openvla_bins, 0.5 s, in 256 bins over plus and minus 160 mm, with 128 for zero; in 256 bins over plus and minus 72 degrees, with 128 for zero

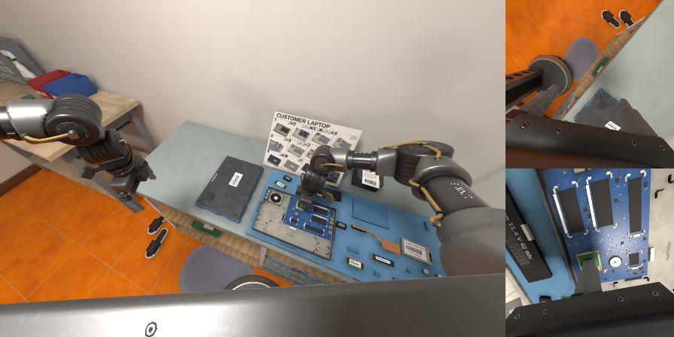R 226 161 774, 0 62 78, -36 73 -58, 0. L -361 77 571, 0 62 78, -5 -78 62, 110. Base. Camera 1582, 0 -62 -78

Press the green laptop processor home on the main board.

128 133 134 128 128 128 2 128 128 128 128 128 128 255 128 128 128
